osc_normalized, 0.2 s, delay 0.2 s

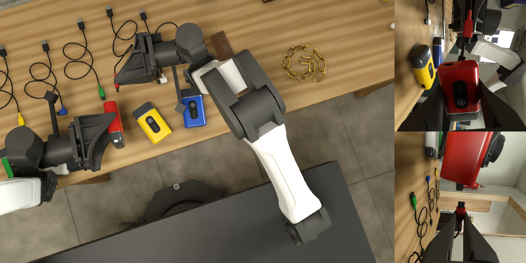R 489 -17 884, 13 99 2, 1 -2 100, 13. L 409 23 882, -8 -99 -8, 18 -9 98, 54. Camera 229 -124 1670, 12 -3 -99, -31 -95 -1

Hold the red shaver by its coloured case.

[-0.018, 0.003, 0.006, 0.002, -0.009, 0.001, 0.93, 0.013, -0.042, 0.004, -0.017, -0.046, -0.035, -0.19]
